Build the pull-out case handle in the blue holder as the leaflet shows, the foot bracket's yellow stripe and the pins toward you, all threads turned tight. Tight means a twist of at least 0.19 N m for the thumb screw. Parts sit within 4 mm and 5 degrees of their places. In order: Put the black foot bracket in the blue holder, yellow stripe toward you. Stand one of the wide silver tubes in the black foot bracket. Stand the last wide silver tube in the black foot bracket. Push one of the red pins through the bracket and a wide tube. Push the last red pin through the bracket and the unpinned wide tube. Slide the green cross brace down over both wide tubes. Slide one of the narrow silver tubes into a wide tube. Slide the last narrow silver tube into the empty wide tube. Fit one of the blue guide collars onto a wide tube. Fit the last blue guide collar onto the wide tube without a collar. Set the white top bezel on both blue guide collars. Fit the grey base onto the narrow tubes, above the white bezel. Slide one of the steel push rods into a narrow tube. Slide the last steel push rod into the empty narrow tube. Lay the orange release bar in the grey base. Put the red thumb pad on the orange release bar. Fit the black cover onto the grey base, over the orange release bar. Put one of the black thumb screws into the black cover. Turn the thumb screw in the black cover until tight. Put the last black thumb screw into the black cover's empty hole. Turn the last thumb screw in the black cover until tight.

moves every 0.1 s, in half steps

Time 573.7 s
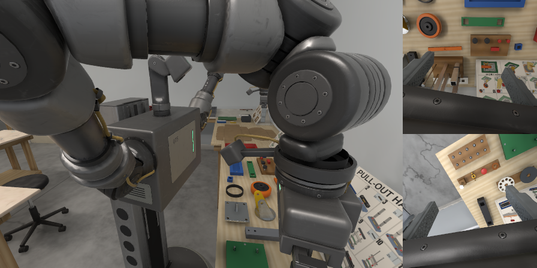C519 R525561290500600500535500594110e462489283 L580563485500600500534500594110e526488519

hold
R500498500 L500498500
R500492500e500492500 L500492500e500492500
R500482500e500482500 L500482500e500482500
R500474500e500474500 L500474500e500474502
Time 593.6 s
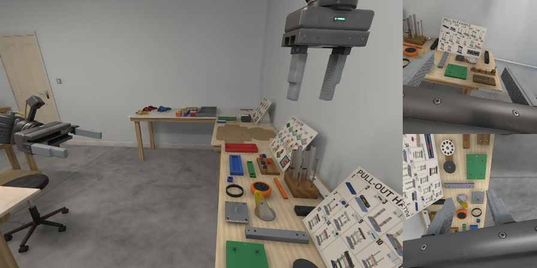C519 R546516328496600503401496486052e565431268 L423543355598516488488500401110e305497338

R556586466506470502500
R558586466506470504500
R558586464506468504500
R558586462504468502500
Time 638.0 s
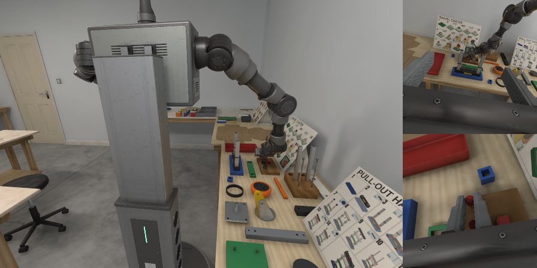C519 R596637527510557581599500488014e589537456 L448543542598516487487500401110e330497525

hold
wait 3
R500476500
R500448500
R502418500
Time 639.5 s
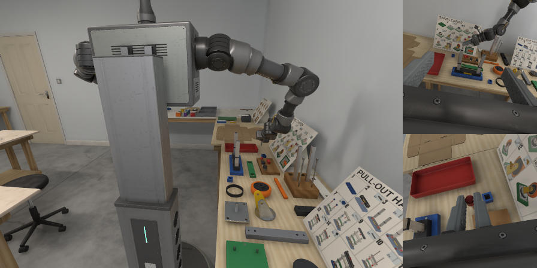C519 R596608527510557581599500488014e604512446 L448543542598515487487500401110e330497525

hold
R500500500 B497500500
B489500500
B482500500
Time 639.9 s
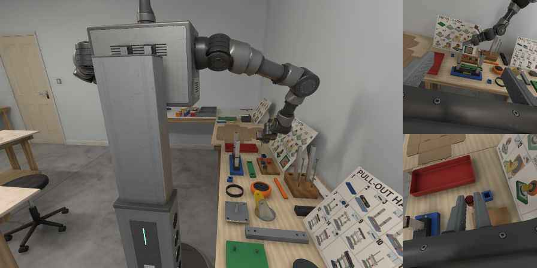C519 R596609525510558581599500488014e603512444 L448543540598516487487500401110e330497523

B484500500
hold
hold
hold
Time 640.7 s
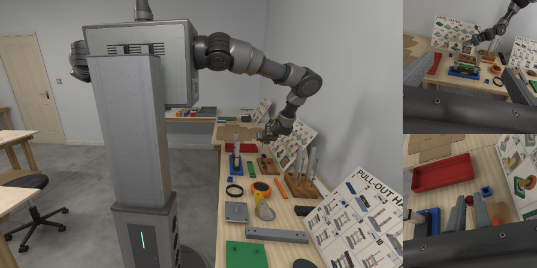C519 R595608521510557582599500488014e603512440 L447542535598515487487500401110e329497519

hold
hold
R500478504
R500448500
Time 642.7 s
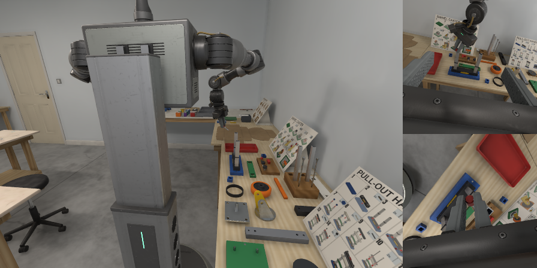C519 R531590536524595520559469575014e567490505 L447543536598515487487500401110e329497519

R462590505466470474500e382558560
R488602497468470474500
R502606494468470476500
R506606494468470476500
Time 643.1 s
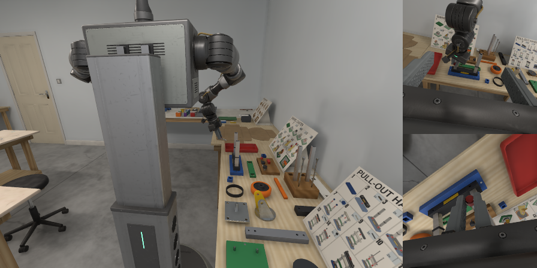C519 R528611536539592504536481591014e544504514 L447543536598516487487500401110e329497519

R506606496468470474500
R506606496470472474500
R502594498477476480500
R502582498481482485500
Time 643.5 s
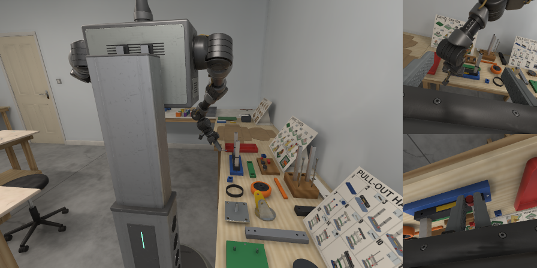C519 R529632535554584494516497599014e519524512 L447543536598515487487500401110e329497519

R510570497487486491500
R526554496
R538532495e509538477
R538516495e529518490
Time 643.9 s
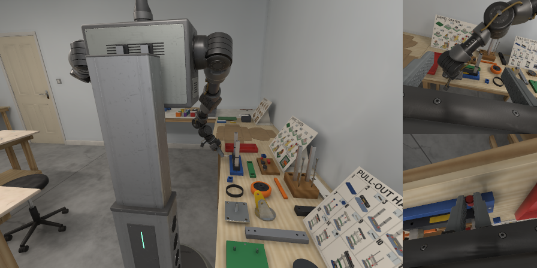C519 R534642534557582493512500599014e510538505 L447543536598515487487500401110e329497519

R528506496e528504500
hold
hold
R500496500500500498500
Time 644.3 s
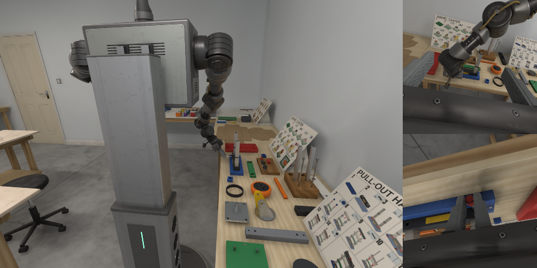C519 R537642534556582493512500599014e513538504 L447543536598515487487500401110e329497519

R500498500
hold
hold
R502500498
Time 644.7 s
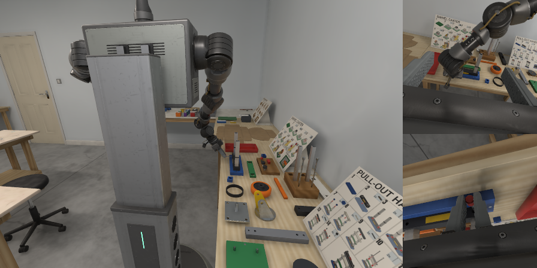C519 R537642534557582493512500599014e513538504 L447543536598516487487500401110e329497519

R502498496500502502500
R506496498
R510498499
R512500497500500502500e524500498
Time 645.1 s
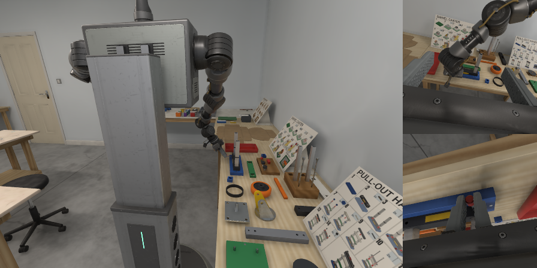C519 R538642534556582493513500599014e515537505 L447543536598515487487500401110e329497519

R512500497e526500498
R514500497
R510500499
R512500499
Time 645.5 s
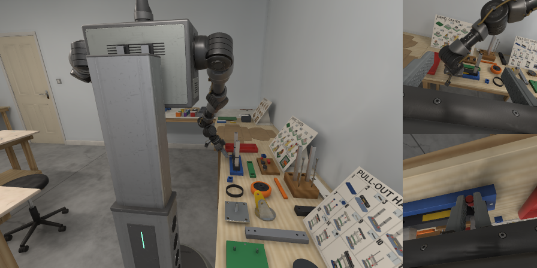C519 R541642534556583493513500599014e519537505 L447543536598516487487500401110e329497519

R512500499
R512500497
R512500497
R512500497e516502497
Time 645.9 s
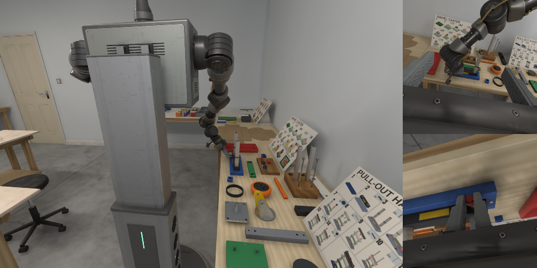C519 R543642533556583493513500599014e522537505 L447543536598515487487500401110e329497519

R512500499e518504495
R512500497e516502497
R512500499
R512500499
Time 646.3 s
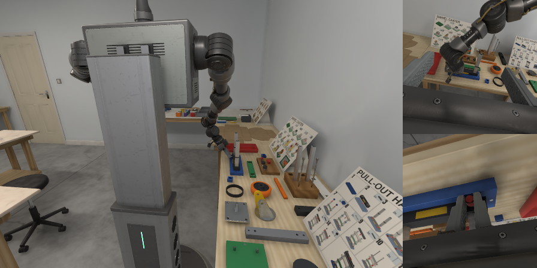C519 R546642533556583493513500599014e525537504 L447543536598515487487500401110e329497519

R512500499
R512500497
R512500497
hold
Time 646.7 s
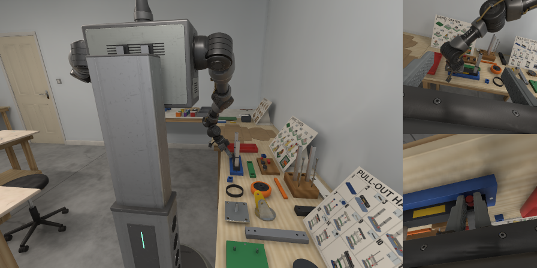C519 R547642533555583493513500599014e527537504 L447543536598515487487500401110e329497519

hold
hold
R500500500500500500500
hold
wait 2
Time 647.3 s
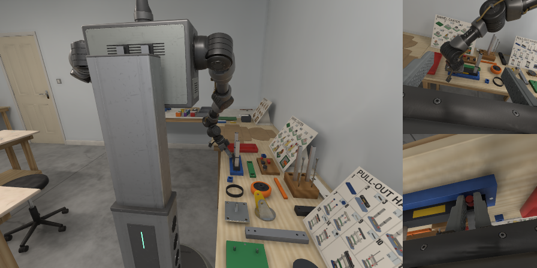C519 R547642533555583493513500599014e527537504 L447543536598515487487500401110e329497519

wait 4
R500500500500500500511
hold
hold
hold
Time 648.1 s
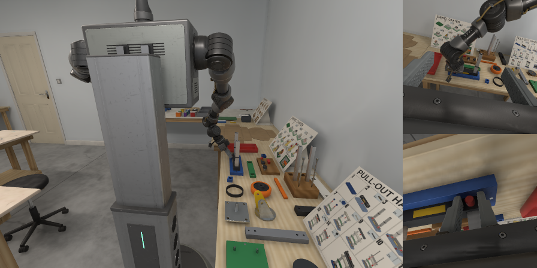C519 R547642533555583493513500599025e527537504 L447543536598515487487500401110e329497519

R496498500
R480494501
R462484505
R460452505500500498500
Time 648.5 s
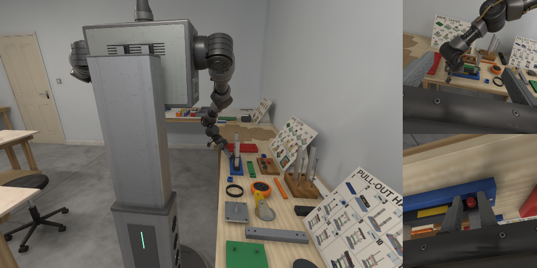C519 R543640533555583493513500599025e525536505 L447543536598516487487500401110e329497519

R470420504502502500503
R486402505511508507500e572418529
R494396502519518515500e588398526
R500394502525524520500e592382520
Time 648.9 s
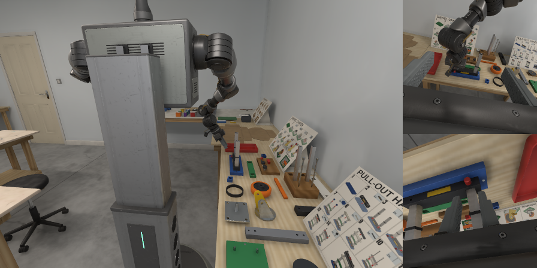C519 R539621534551586497518493598028e537520511 L447543536598515487487500401110e329497519

R498394500528528522500e589380508
R496392500528528524500e582382497
R498392500528530524500e581396483
R512396495528530524500e596412462
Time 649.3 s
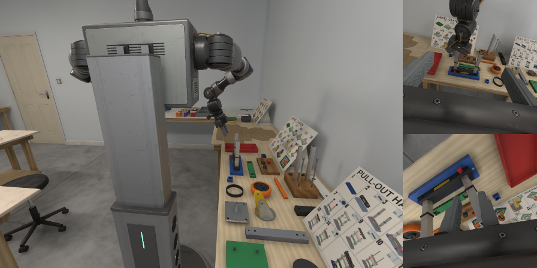C519 R538599535536593507539478589028e555496511 L447543536598515487487500401110e329497519

R529406490530528524500
R559430480530528524500
R582458470530530526500
R596480466530528526500
